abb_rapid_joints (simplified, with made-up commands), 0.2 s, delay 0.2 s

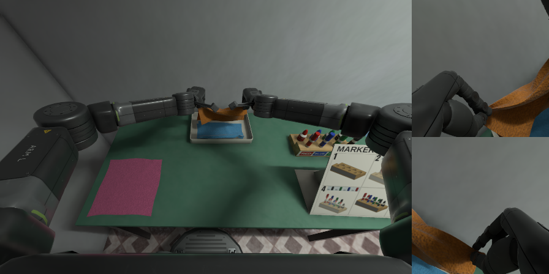R joints 81 38 -103 88 19 -47 86, 641 -178 184, 37 0 -93, 93 3 37, 0, tips 15 34 124, 18 49 125, 6 45 63, -10 43 56, -22 42 51. L joints 77 21 -96 79 20 -47 77, 642 22 187, 37 -7 -93, -90 22 -38, 0, tips 13 -41 121, 24 -43 123, 6 -53 123, -10 -43 56, -22 -42 51. Torso joints 392. Base. Head 0 52. Camera 69 -1 677, 61 0 -79, 0 -100 0
T_ROB_R: MoveAbsJ [80.9,37.7,-102.8,87.6,18.8,-47.0,86.0], v10, fine, tool0;
T_ROB_R: g_MoveTo 0.0;
T_ROB_R: Set_thumb [14.7,34.2,123.8];
T_ROB_R: Set_index [17.7,49.1,124.9];
T_ROB_R: Set_middle [6.3,44.6,62.9];
T_ROB_R: Set_ring [-10.0,43.1,55.8];
T_ROB_R: Set_little [-21.8,41.5,50.7];
T_ROB_L: MoveAbsJ [76.6,20.8,-95.6,79.4,20.0,-47.4,76.5], v10, fine, tool0;
T_ROB_L: g_MoveTo 0.0;
T_ROB_L: Set_thumb [13.4,-41.2,121.2];
T_ROB_L: Set_index [23.6,-42.5,122.9];
T_ROB_L: Set_middle [5.5,-53.4,122.9];
T_ROB_L: Set_ring [-9.9,-42.6,55.8];
T_ROB_L: Set_little [-21.8,-41.8,51.1];
Set_torso [392.1];
Set_base [0.0,0.0,0.0];
Set_head [0.1,51.9];

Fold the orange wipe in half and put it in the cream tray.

T_ROB_R: MoveAbsJ [81.8,41.2,-102.9,95.8,22.9,-51.7,84.3], v200, fine, tool0;
T_ROB_R: Set_thumb [16.8,54.1,116.6];
T_ROB_R: Set_index [20.3,29.4,115.1];
T_ROB_R: Set_middle [6.3,44.6,62.8];
T_ROB_R: Set_ring [-10.1,43.4,55.7];
T_ROB_R: Set_little [-21.4,41.5,50.7];
T_ROB_L: MoveAbsJ [76.7,23.7,-95.2,87.9,23.6,-53.2,76.2], v200, fine, tool0;
T_ROB_L: Set_thumb [17.2,-55.6,115.2];
T_ROB_L: Set_index [18.8,-34.6,118.9];
T_ROB_L: Set_middle [5.4,-47.4,119.9];
T_ROB_L: Set_ring [-10.2,-42.3,56.0];
T_ROB_L: Set_little [-21.3,-41.1,51.4];
Set_base [0.0,-0.1,0.0];
